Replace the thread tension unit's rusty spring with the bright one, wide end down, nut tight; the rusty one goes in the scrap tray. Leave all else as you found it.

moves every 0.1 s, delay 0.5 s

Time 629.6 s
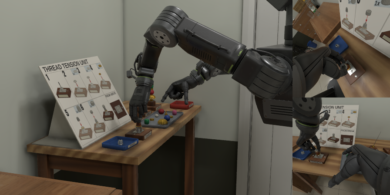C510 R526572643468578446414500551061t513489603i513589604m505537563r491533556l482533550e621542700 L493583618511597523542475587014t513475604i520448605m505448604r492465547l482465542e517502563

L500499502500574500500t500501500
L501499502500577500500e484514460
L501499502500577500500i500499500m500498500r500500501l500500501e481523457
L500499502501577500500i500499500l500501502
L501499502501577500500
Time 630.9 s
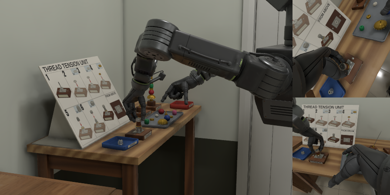C510 R526572643468578446414500551061t513489603i513589604m505537563r491533556l482533550e621543700 L493583618518596479563473428023t513478604i520443605m505443604r492465549l482466545e509511538

L503499498501577499500l500500501e502499535
L503500498500574499500l500500502e507486539
L502498499500553500500
L502498499500529500500
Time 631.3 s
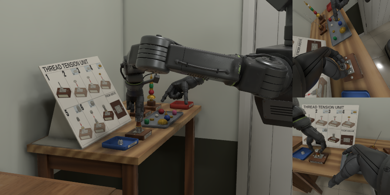C510 R526572642468578446414500551061t513489603i513589604m505537563r491533556l482533550e621543700 L493583618495596473484473405024t513479604i520442605m505442605r492466553l482467548e506521537

hold
L501499498500503500500
hold
hold
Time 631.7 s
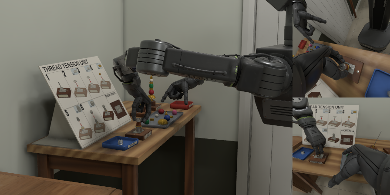C510 R526572643468578446414500551061t513489603i513589604m505537563r491533556l482533550e621543700 L493583618478597487417474451025t513479604i520442605m506442605r492466555l482467549e506523546

L500500500t500496500i500504500m500505500
hold
Li500504500m500506500
L501499499500496500500t499500500i499500500m500501499
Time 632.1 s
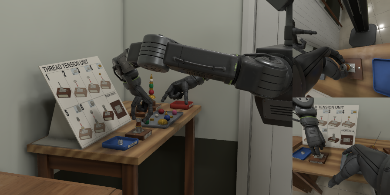C510 R526572643468578446414500551061t513489603i513589604m505537563r491533556l482533550e621543700 L493583618475597493407474474025t513479604i520442605m506442605r492466555l482467550e507520550

L501499500500476500500t500493498i499502499m499504498r500500499l500500499e500494494
L500499501500452500500t501485496i499506498m499507497r500500497l500500498
L499499501500434500500t502481494i499508498m499508497l501500498e502481478
L499499501501426500500t502483494l501500498e502483475
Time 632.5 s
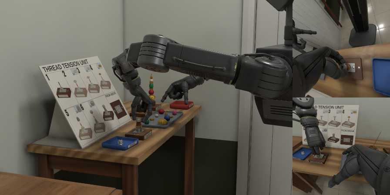C510 R526572643468578446414500551061t513489603i513589604m505537563r491533556l482533550e621543700 L493583618475597493407474474019t513477604i520445605m506445606r492466555l482467550e507520550

L498499500501424500500t502482494i499508498m500508497r500500498l501500498
L498500500501423500500t502483494i499509497m500509497r499500498l500500498e503488479
L498500500501423500500r499500498l500500498e503491484
L498500499501423500500r500500498l500500498e501496489
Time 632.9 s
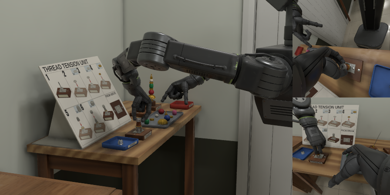C510 R526572643468578446414500551061t513489603i513589604m505537563r491533556l482533550e621543700 L493583618478596485420474446016t512475604i520447605m505447605r492466554l482467549e507519548

L498499498501423501500e501496498
L499499498501423501500r500499498l500500498
L499500497501423501500e502496514
L499500497500423501500
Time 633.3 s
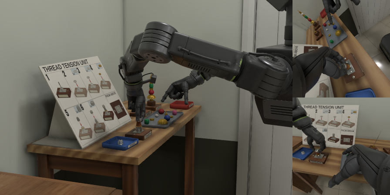C510 R526572643468578446414500551061t513489603i513589604m505537563r491533556l482533550e621543700 L493583618497596473490473404015t513474604i520447605m505447605r492466551l483467547e508512540

L500500496500423501500r500499498l500499499e505492530
L500499496499422501500e508489537
L501500496499422501500e511487541
L501500496498422501500e515486545
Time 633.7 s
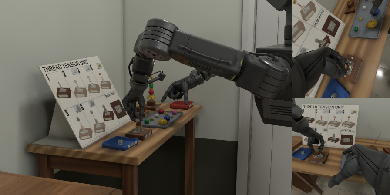C510 R526572643468578446414500551061t513489603i513589604m505537563r491533556l482533550e621542700 L493583618519596481568473431014t513474604i520447605m505447605r492466549l482467544e509510538

L502499496499423501500e518485545
L503499496499427501500e520486543
L502499497499448501500e515491531
L501499498499471500500
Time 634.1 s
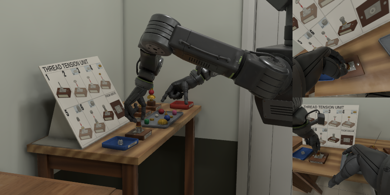C510 R526572643468578446414500551061t513489603i513589604m505537563r491533556l482533550e621542700 L493583618527596503596473509014t513474604i520447605m505447605r492465547l482466543e511507546

L501499498
hold
Lt500484495m500506498r500499500l500499500
Lt500482494m500507497
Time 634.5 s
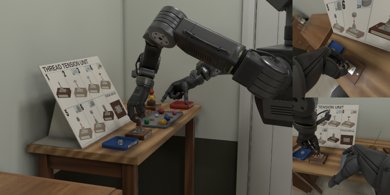C510 R526572643468578446414500551061t513489603i513589604m505537563r491533556l482533550e621543700 L493583618515596522556474579014t514475604i520447605m505448605r492464547l482466543e516502559

Lt500491498i499504499m500503499
Lt501500500i500499500m500501500r500501500l500501500
L500500499501514500500t500501500m500499500r500501500
L499500500501537500500t500501500i500498500m500498500e498496489
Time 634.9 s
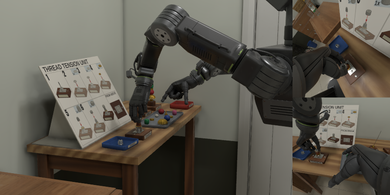C510 R526572643468578446414500551061t513489603i513589604m505537563r491533556l482533550e621542700 L493583618512597523542474587015t513475604i520448605m505448605r492464547l482465543e518501563

L499500501501559500500t500501500i500498500m500497500
L499499501500571500500t500502500i500497500m500497500
L500499502500576500500i500499500e483513461
L501499502500577500500i500499500m500498500r500500501l501500501e478525454
L501499502501577501500t499501500i500499500m500498500r500500503l500500503e478532453
L500499502502577501500
